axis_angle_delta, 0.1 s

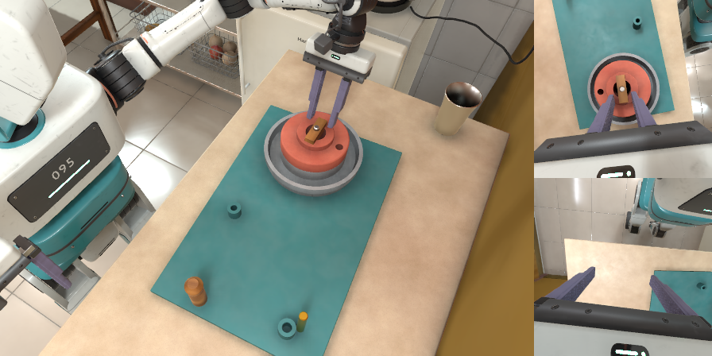R 323 -216 1223, 0 0 -100, 0 100 0, 128. L 463 420 1140, 1 -27 -96, -100 -6 1, 40. Camera 699 -155 1837, -30 45 -84, 83 55 0

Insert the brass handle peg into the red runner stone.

right position: 0.0 0.0 0.0
left position: 1.0 -2.0 2.1; rotation: -0.37 -0.12 0.92 2.2
